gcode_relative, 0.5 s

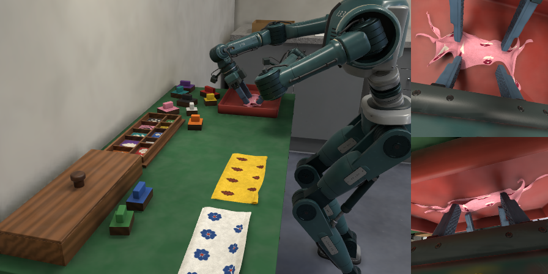R 426 7 22, -56 -1 -83, 2 -100 0, 71. L 373 4 22, 59 1 -81, -1 -100 -1, 61. Base. Camera 217 1477 490, 23 -89 -40, -97 -25 0

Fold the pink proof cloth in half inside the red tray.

T2 G91 G1 X-3.2 Y-0.4 Z-0.1 A0.0 B0.0 C0.0 S61.7
